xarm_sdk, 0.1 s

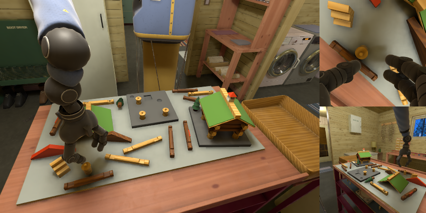R 975 -234 118, -1 0 -100, -86 50 1, 42, tips 0 -33 176, 15 32 179, -15 31 178. Base. Camera 1296 -7 617, -76 1 -65, -2 100 5
arm.set_servo_cartesian([974.9, -233.8, 118.4, 179.4, -0.3, -120.2])
arm.set_gripper_position(235)
arm.move_thumb(0.0, -33.1, 176.4)
arm.move_index(15.2, 31.9, 178.6)
arm.move_middle(-15.2, 31.3, 178.2)
base.move(0.0, 0.0, 0.0)

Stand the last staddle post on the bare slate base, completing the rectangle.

arm.set_servo_cartesian([995.7, -253.2, 109.6, 179.9, -0.3, -120.3])
arm.set_gripper_position(236)
arm.move_thumb(0.0, -32.6, 176.3)
arm.move_index(15.2, 32.0, 178.5)
arm.move_middle(-15.2, 31.4, 178.2)
